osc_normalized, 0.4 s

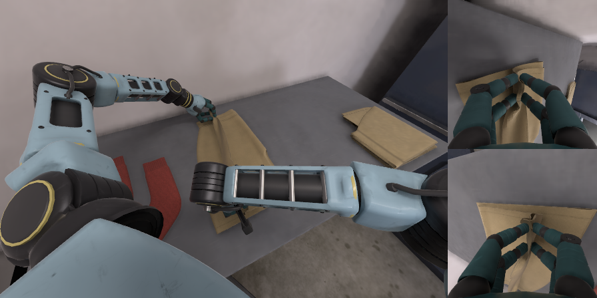R 320 140 270, 44 -9 -89, -78 45 -43, 0, tips 18 4 129, 19 21 129, -19 19 129, -19 3 128. L 589 477 254, 66 -28 -70, 61 -35 71, 0, tips 19 3 132, 19 -13 130, -19 -15 129, -19 3 131. Base. Head 37 49. Camera 115 51 738, 52 40 -75, 60 -80 0

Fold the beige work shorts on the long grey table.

[-0.022, 0.016, -0.028, -0.001, -0.039, 0.013, 1.00, 0.000, 0.000, 0.000, 0.000, 0.000, 0.000, 0.000, 0.000, 0.000, 0.000, 0.000, 0.000, -0.010, 0.011, -0.012, -0.011, -0.017, -0.002, 0.99, 0.000, 0.000, 0.000, 0.000, 0.000, 0.000, 0.000, 0.000, 0.000, 0.000, 0.000, 0.000, 0.000, 0.000, 0.000, 0.000, 0.000]
